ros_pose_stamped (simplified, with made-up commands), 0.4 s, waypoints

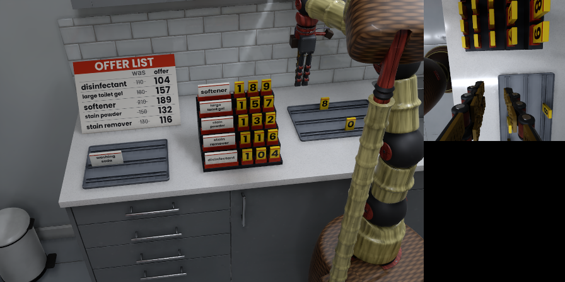R 544 -51 318, 2 0 -100, 94 -35 2, 31. Base. Camera -540 814 1142, 70 -33 -63, -45 -89 -3
pose: {position: {x: 0.5436, y: -0.0514, z: 0.3183}, orientation: {x: 0.821, y: 0.570, z: 0.009, w: 0.006}}
gripper: {position: 0.0306}
base: {forward: 0.0000, left: 0.0000, turn_left: 0.000}

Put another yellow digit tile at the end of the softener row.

pose: {position: {x: 0.4813, y: -0.0795, z: 0.3005}, orientation: {x: 0.821, y: 0.571, z: 0.002, w: 0.004}}
gripper: {position: 0.0790}
